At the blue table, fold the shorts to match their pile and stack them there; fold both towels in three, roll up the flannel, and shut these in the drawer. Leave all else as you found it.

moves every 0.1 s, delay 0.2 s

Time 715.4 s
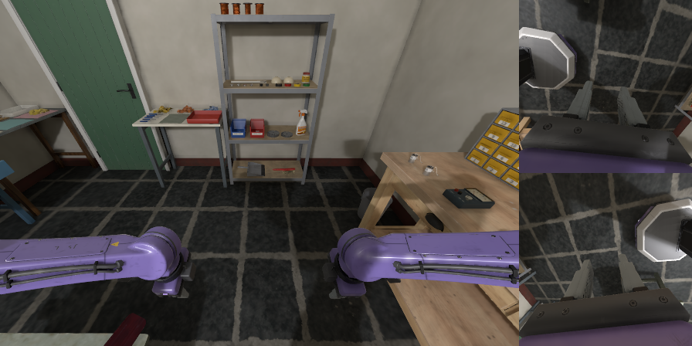C536 R551637310500598518500518402044e619546267 L452637311499599517501483599044e380555267 E500536

B512500500
B523500499
B534500494
B544499491
B553499491
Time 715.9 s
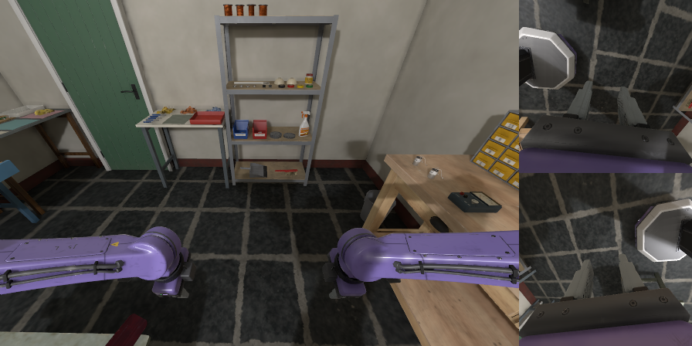C536 R551637311500598518500518402044e619546269 L452637311499598517501483598044e380555269 E500536

B561498492
B567498494
B571498494
B574498497
B575498498
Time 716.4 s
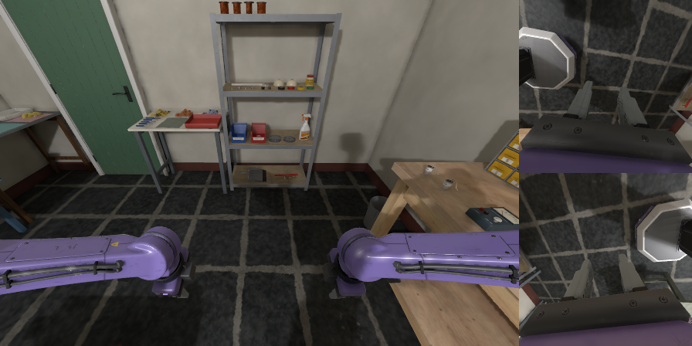C536 R551637311500598518500518402044e619546268 L452637311499599517501483599044e380555268 E500536

B574498500
B571499501
B568499502
B562499502
B555499502
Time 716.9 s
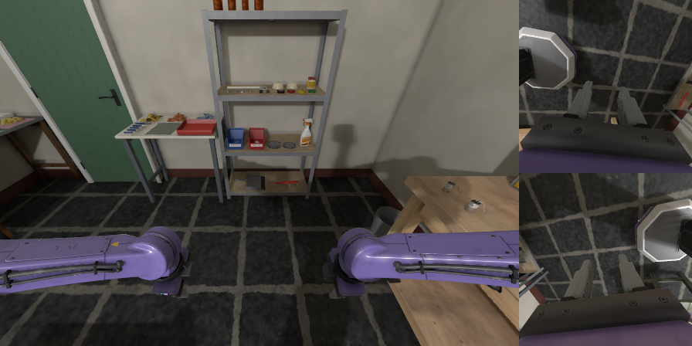C536 R551637310500598517500517402044e619546267 L451637311499599517501483599044e380555267 E500536

B546499502
B537499502
B526499502
B515499502
B506499504
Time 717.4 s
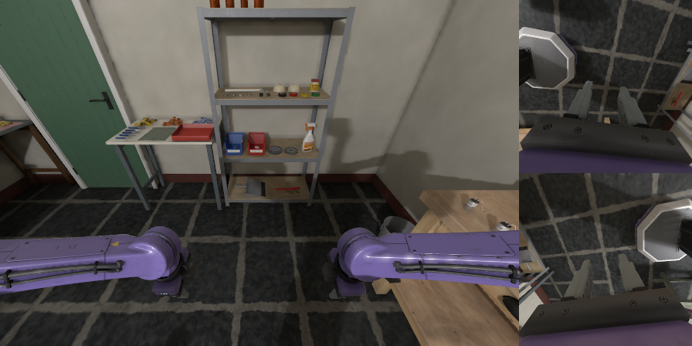C536 R551637310500599517500517401044e619546267 L451637310499599516501484599044e380555267 E500536

B506499508
B512499516
B522499526
B530500538
R499502504 L499502503 B538501549
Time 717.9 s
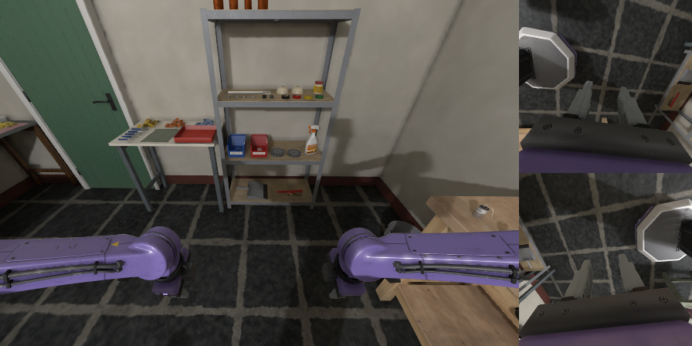C536 R551637311500598518500518402044e619546269 L451637311499598517501483598044e380555269 E500536

L498501501 B545502559
R498499500 B551502565
B556503572
R499500502 B561504579
B566505586
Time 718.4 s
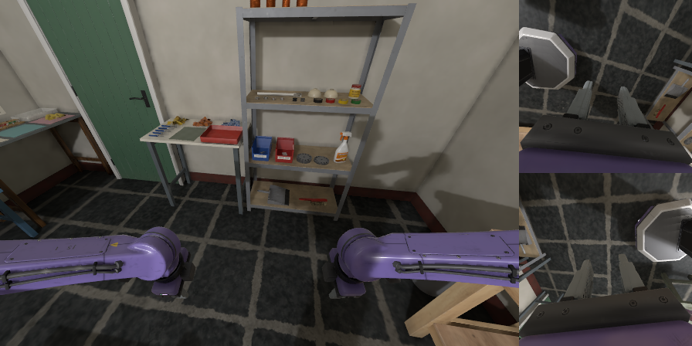C536 R551637311500598518500518402044e619546268 L451637311499599517501483599044e380555268 E500536

B570506589
B573507592
L498500500 B575507593
B575507592
B575507591
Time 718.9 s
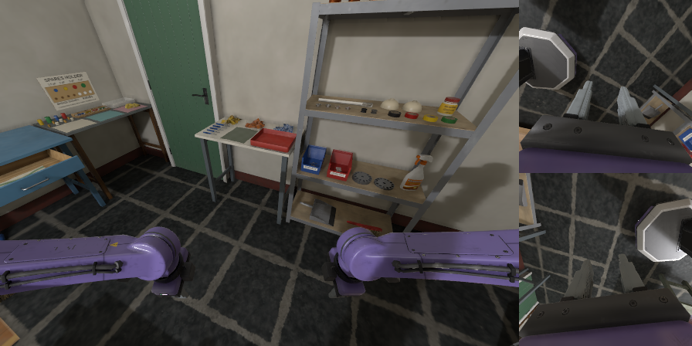C536 R551637311500598518500518402044e618546268 L451637311499599517501483599044e380555267 E500536

B574508591
L499500499 B573507587
B570507582
B566506576
B562506572
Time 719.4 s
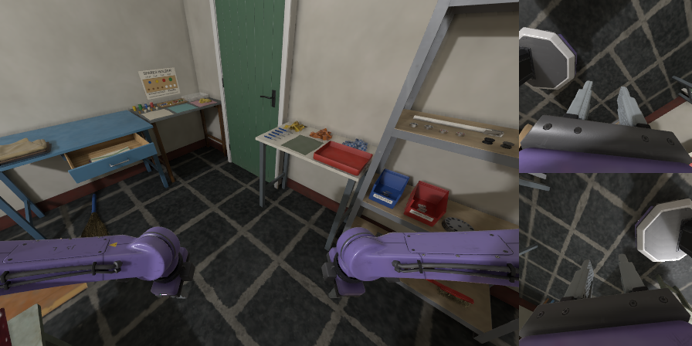C536 R551637311500598517500517402044e618546268 L451637311499599517501483599044e379555267 E500536

B557505564
B551504557
B544503550
L501499499 B537503542
B530502534
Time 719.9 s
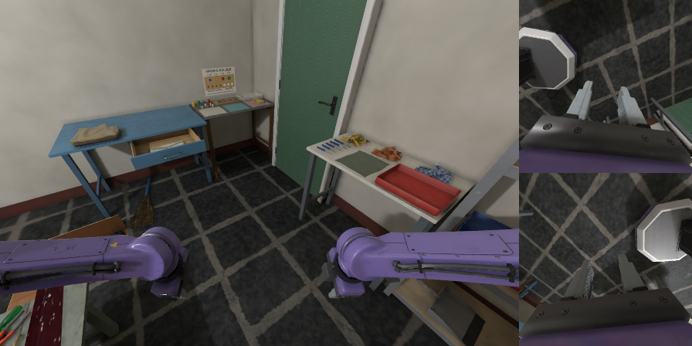C536 R551637310500598517500517402044e619546267 L451637310500599517501483599044e380555266 E500536

B522502523
R501499498 B514502513
L501499499
R502499497 B503502501
B505502501
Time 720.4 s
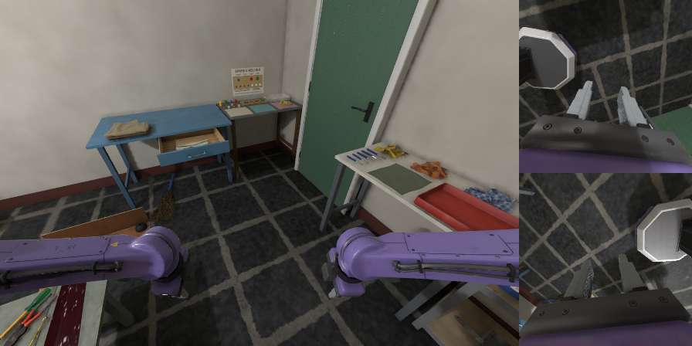C536 R551637310500598517500517402044e619546267 L451637310500599517501483599044e380555267 E500536

B511502503
B516502500
L500502503 B521501497
B525501493
B529501491
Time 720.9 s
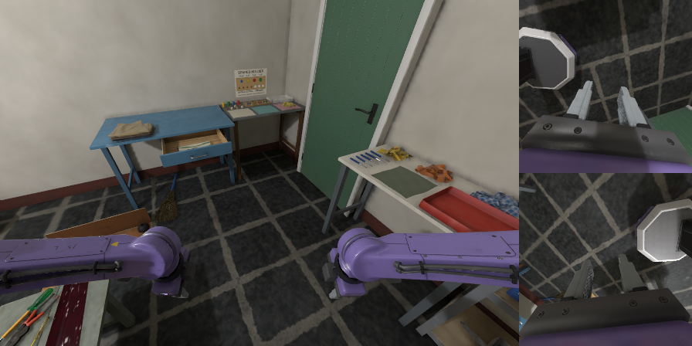C536 R552637311500598518500518402044e619546268 L451637311499599517501483599044e380555268 E500536

B534501490
B538500488
B542500487
B546499486
B551499488
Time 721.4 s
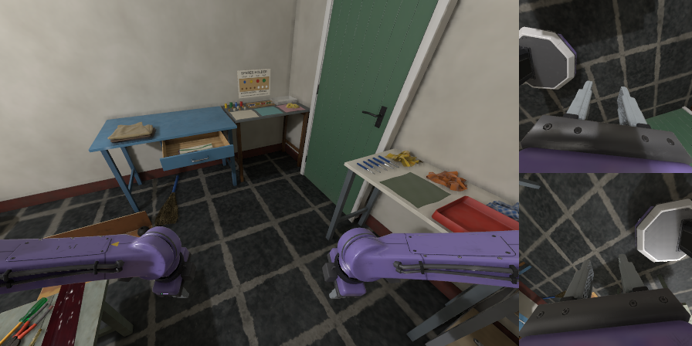C536 R552637311500598518500518402044e619546268 L452637311499599517501483599044e380555268 E500536

B555498488
B558498491
B561498491
B564498494
B567498495
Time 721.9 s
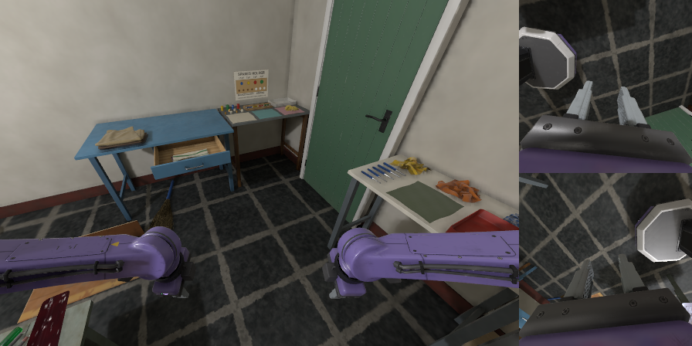C536 R552637310500598518500518402044e619546268 L452637311499599517501483599044e380555268 E500536

B570497496
B572498498
B575498500
B577498503
B579498502
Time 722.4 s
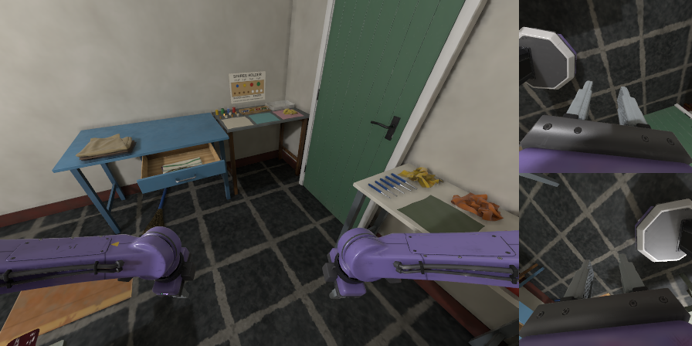C536 R552637310500598518500518402044e619546268 L452637311499599517501483599044e380555268 E500536

B580498503
L500500500 B581499504
B582499504
B583499504
B583499503
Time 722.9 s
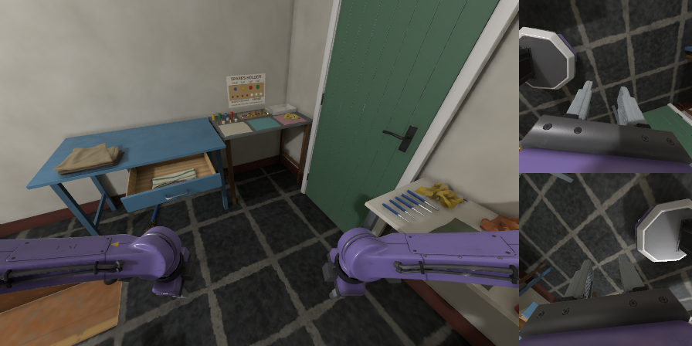C536 R552637310500598518500518402044e619546267 L452637311499599517501483599044e380555268 E500536

B583499503
B583500503
B583500503
B582500503
B581500502
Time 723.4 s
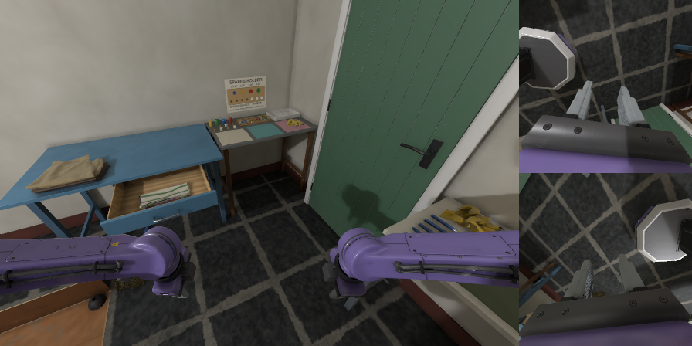C536 R552637310500598518500518402044e619546267 L452637311499599517501483599044e380555268 E500536

R500500500 B580500502
B579500502
B577500502
B575500502
B572500502
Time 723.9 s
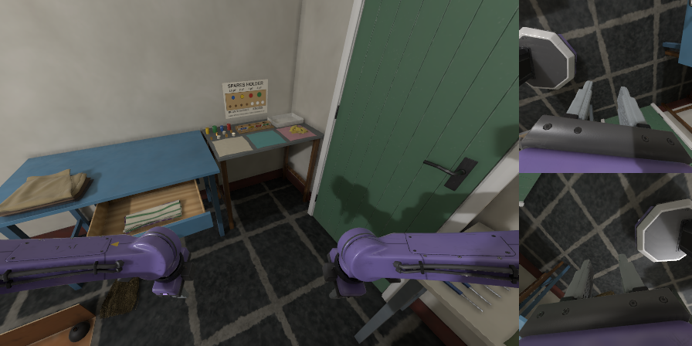C536 R552637310500598518500518402044e619546267 L452637311499599517501483599044e380555268 E500536

B570500502
B567500502
B564500501
B561500501
B558500501
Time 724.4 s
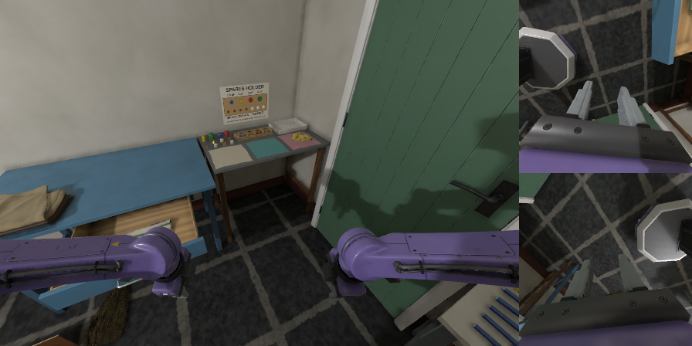C536 R551637310500598518500518402044e619546267 L452637311499599517501483599044e380555267 E500536

B555500502
B551500501
B546500501
B542500501
B538501501
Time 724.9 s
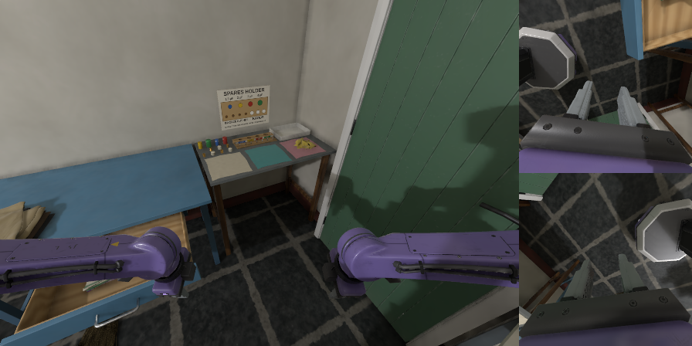C536 R551637310500598517500517402044e619546267 L452637311499599517501483599044e380555267 E500536

B534501501
B530500500
B525500498
B521500499
B516500500
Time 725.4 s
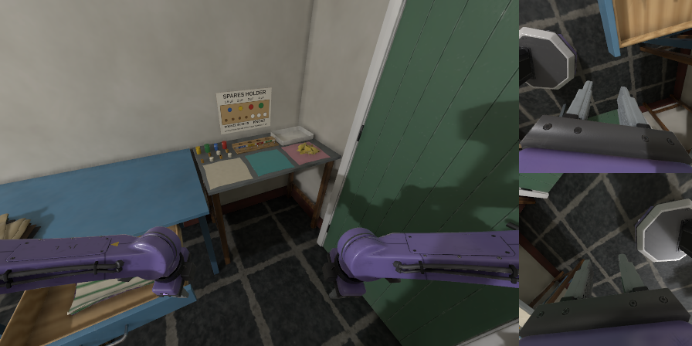C536 R552637310500598517500517402044e619546267 L452637311499599517501483599044e380555267 E500536

B511500500
B506500499
hold
hold
hold
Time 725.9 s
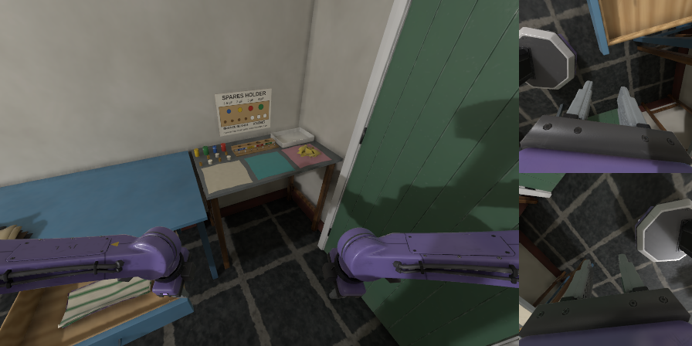C536 R552637310500598517500517402044e619546267 L452637311499599517501483599044e380555267 E500536

hold
hold
R487499517502500500503
R473499533503500500504
R460498546505500500500
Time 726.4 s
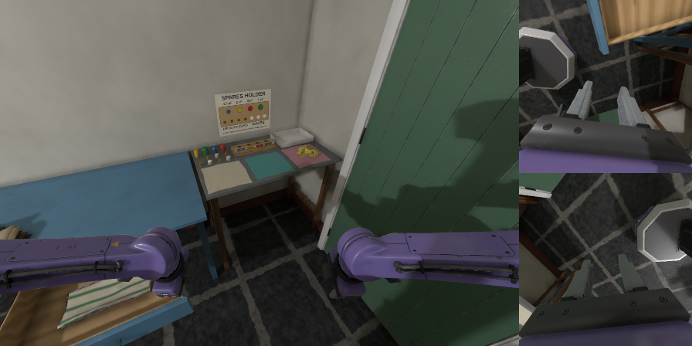C536 R552637310500598518500518402044e619546267 L452637311499599517501483599044e380555268 E500536

R456498549505500500503e454492542
R456498550505500500500e456498538
R457498549505500501500e457503534
R458498549505500501500e456505531
R457497549506500501504e456507528
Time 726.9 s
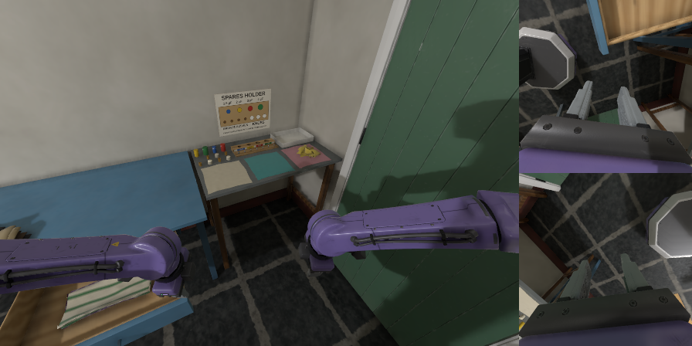C536 R538637327501597523500523403051e603542282 L452637311499599517501483599044e381555267 E500536

R457497550506500500500e456509526
R457498550506500500500e456512524 L499500500
R457498550506500501500e456515522
R458498549506500501505e456517519
R458497549506500501500e455520517
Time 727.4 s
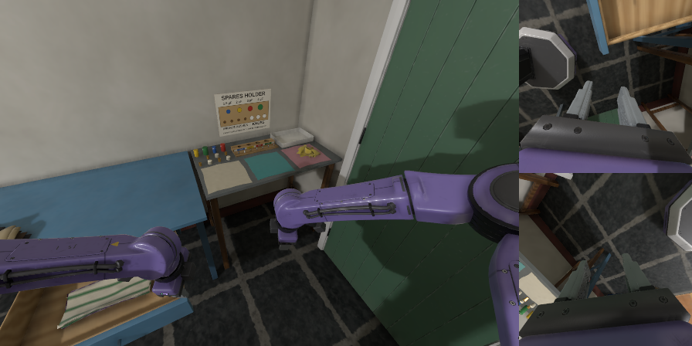C536 R520636348501596530500530404055e584545295 L452637311499599517501483599044e380555268 E500536

R460497547506500500500e456522514
R471498533
R485499518
hold
hold
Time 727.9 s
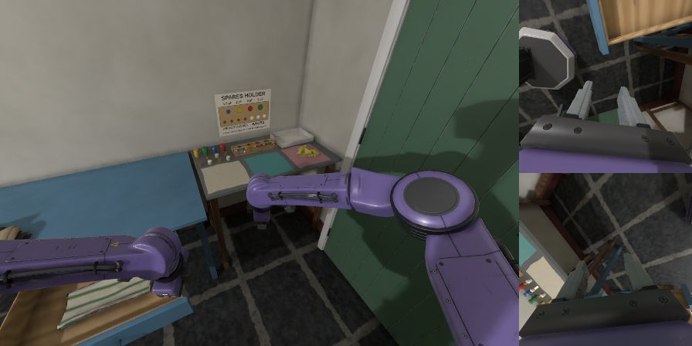C536 R503635368501593536500536407060e566553302 L451637311499599517501483599044e380555267 E500536

hold
hold
R500500500 B505500501
B513500501
B524500501
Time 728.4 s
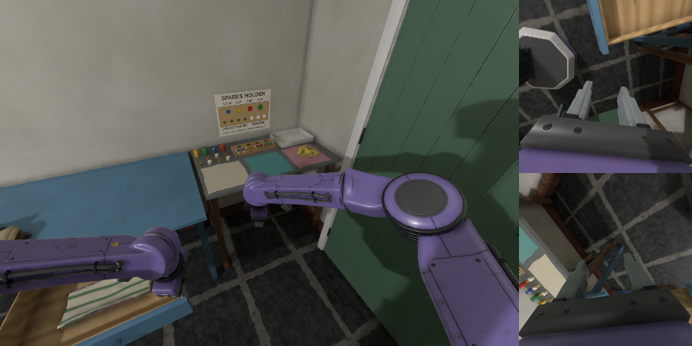C536 R502635369500593537500537407060e564554302 L451637311499599517501483599044e380555267 E500536

L501501503 B534500500
B544500500
B553500500
B560500501
B566500501
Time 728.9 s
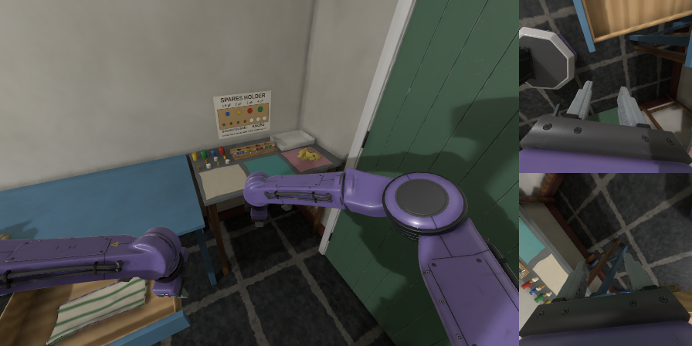C536 R502635369500593537500537407060e564554303 L452637311499599517501483599044e380555268 E500536

B570500500
B574500500
B576500500
B576500500
B574500500
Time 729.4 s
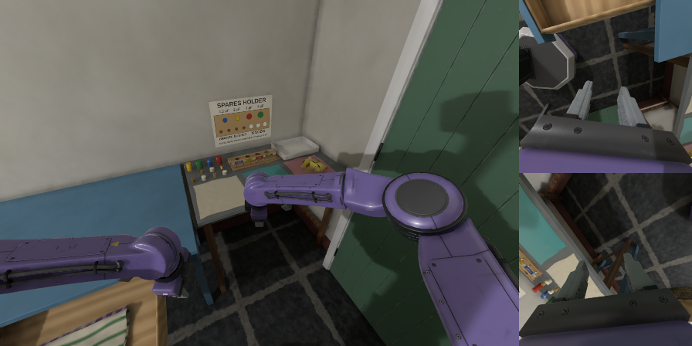C536 R502635369501593537500537407060e565554302 L452637311499599517501483599044e380555268 E500536

B572500500
B568500500
B562500500
B555500500
B547500500
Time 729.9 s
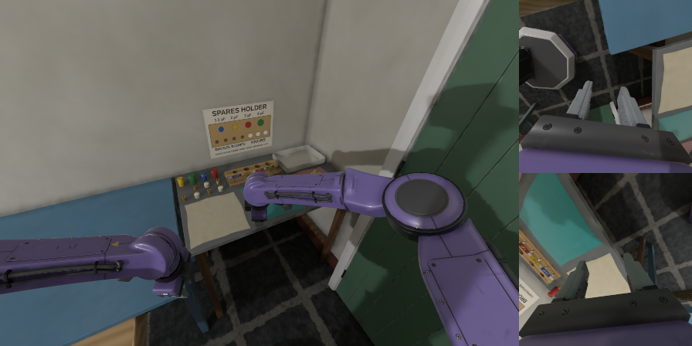C536 R502635369501593537500537407060e565554302 L452637311499599517501483599044e380555267 E500536

B539500500
B529500500
B519500500
B509500499
B508500493
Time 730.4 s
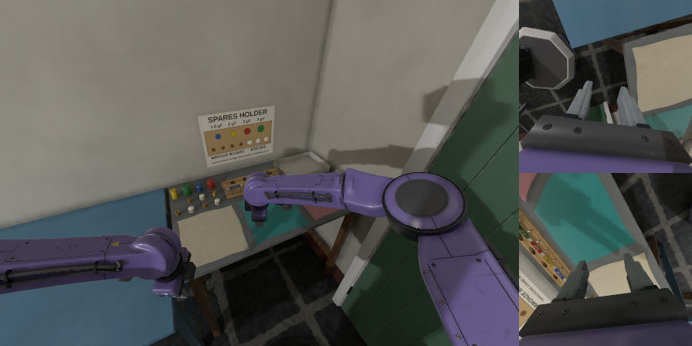C536 R502635369500593537500537407060e565554301 L452637311499599517501483599044e380555267 E500536

B517500483
B531499470
R502504505 B545498459
R503505507499501501500 L502503507 B555498449
B563497444
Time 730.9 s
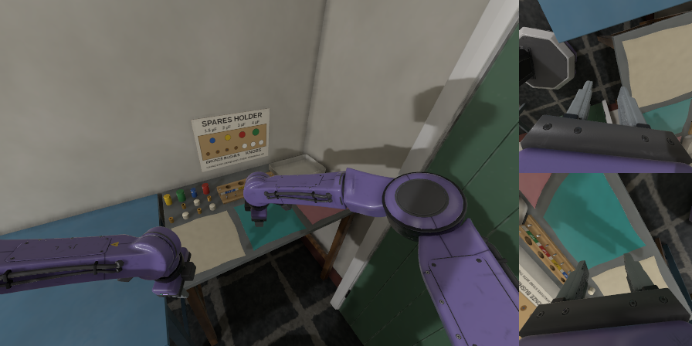C536 R502634370501592538500538408060e565554305 L452637312500598518501482598044e381555270 E500536

B568496439
B570496436
B568496438
B564497442
B557497448
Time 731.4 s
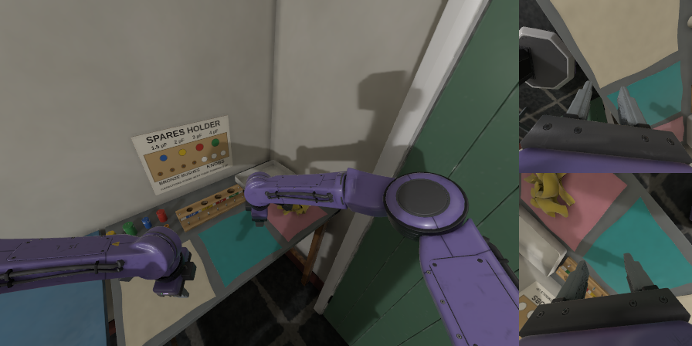C536 R502635369500593537499537407060e565554302 L452637311500599517501483599044e381555268 E500536

B547498458
B535499467
B522499481
hold
R498498497 L498499497
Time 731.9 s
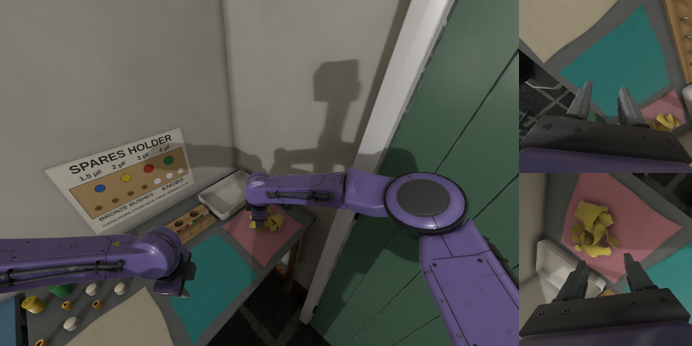C536 R502635369500593537499537407060e565553301 L452637310499599516501484599044e380555267 E500536

hold
L499499498
hold
hold
hold
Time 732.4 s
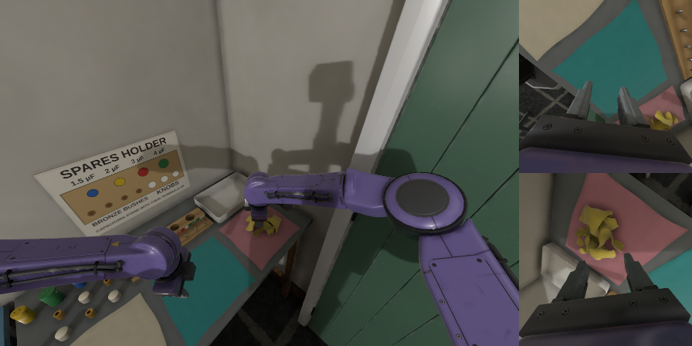C536 R502635369500593537499537407060e565554303 L452637311500599517501483599044e381555268 E500536

hold
R498505508502500500495
R496511519503500500490
R494516528504499500500
R493516530504499500495
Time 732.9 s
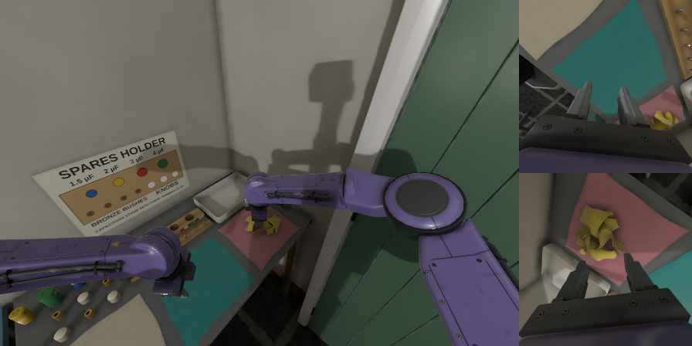C536 R502635369500593537499537407060e564554302 L452637311499599517501483599044e380555268 E500536

R493516529504499500500
R494515527504500500500
R496511519503500500500
hold
hold
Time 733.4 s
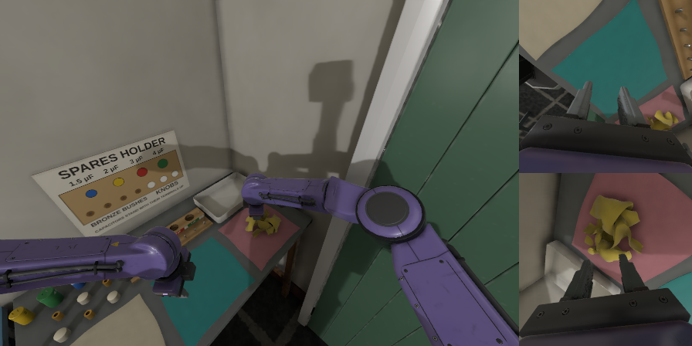C536 R499642381500591542499542409045e557563305 L452637311499599517501483599044e380555268 E500536

hold
hold
hold
hold
R501502500
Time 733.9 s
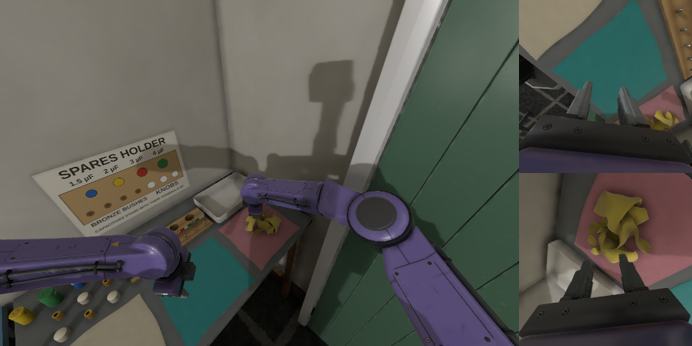C536 R498643384500590544500544410045e555565305 L452637311499599517501483599044e380555268 E500536

R502504499498501500500
R503506498
R503506498497502500497
R504506498497502500500
R504506498497502500500
R504507498497502500500
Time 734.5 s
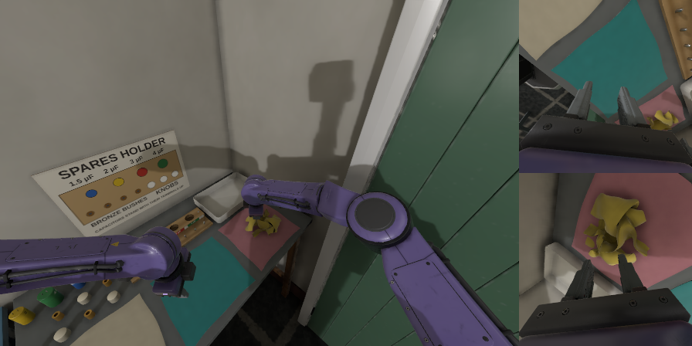C536 R499645383501591541498541409042e555566305 L452637311499599517501483599044e380555268 E500536

R504507498497502500500
R504507498497502500500
R504506498497502500500
R504506498
R504506498497502500500e501507501
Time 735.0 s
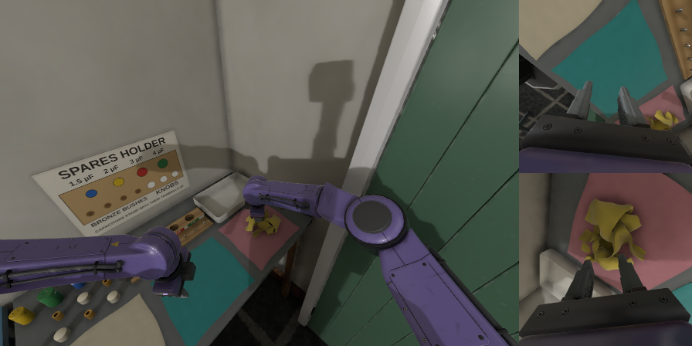C536 R501648383502593537495537407042e555568305 L452637311499599517501483599044e380555268 E500536

R503507499e501508501
R501507500
R501507501499501500500
R500507500
R500507500499501500500
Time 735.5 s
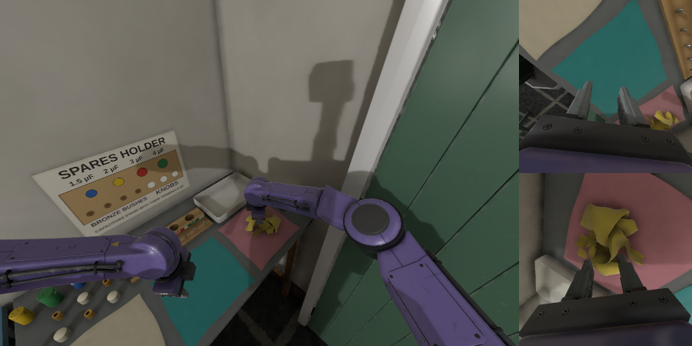C536 R502651382503594534494534406042e555571306 L451637311499599517501483599044e380555267 E500536

R500507501499501500500
R500507501
R500507501499501500500
R500507500
R500507501499501500500
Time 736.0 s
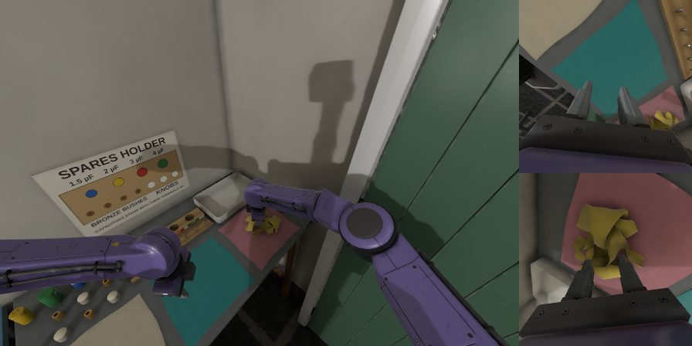C536 R502654383503594533492533406042e553574306 L452637311499599517501483599044e380555268 E500536

R500507500
R500507501499501500500
R501507500
R501505500
hold
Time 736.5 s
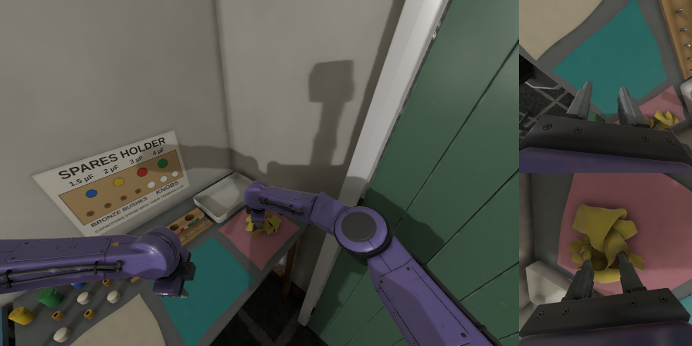C536 R502657383503595531491532406042e552576305 L452637311499599517501483599044e380555268 E500536

hold
R500500500
hold
R500500500500501501491
hold
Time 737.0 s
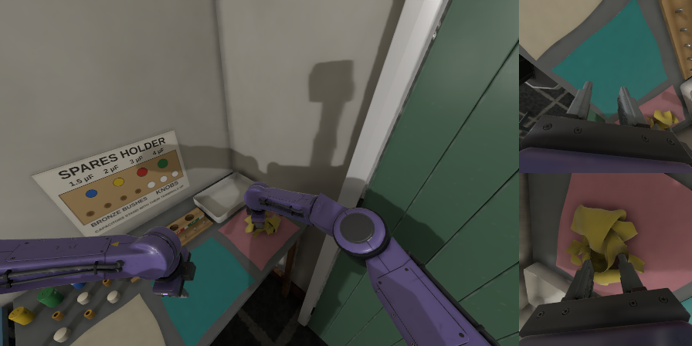C536 R502658383504595531491531406042e551577305 L452637311499599517501483599044e380555268 E500536

hold
hold
R500500500500500500490
R500500500500499499490
hold
